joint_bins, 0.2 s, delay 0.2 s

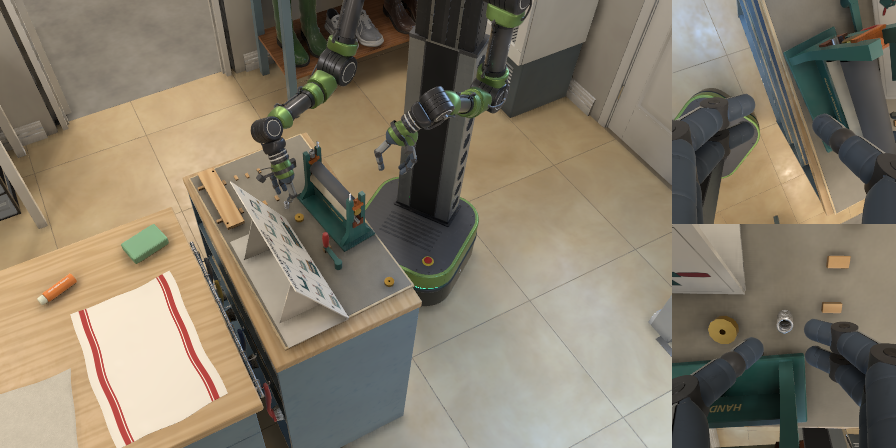R joints 7 17 78 38 -82 107, 598 -215 941, 0 0 -100, -42 -91 0, 31, tips 0 -25 145, 12 24 146, -12 24 146. L joints -10 -7 132 29 -79 138, 473 92 1111, 27 -8 -96, 55 -81 22, 44, tips 0 31 146, 12 -30 147, -12 -30 146. Torso joints 780. Base. Camera 1703 660 2571, -52 -33 -79, -51 86 -2

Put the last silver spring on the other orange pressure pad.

128 128 128 128 128 128 63 128 128 128 128 128 128 128 128 128 128 128 128 128 128 128 90 128 128 128 128 128 128 128 128 128 128 128 128 128
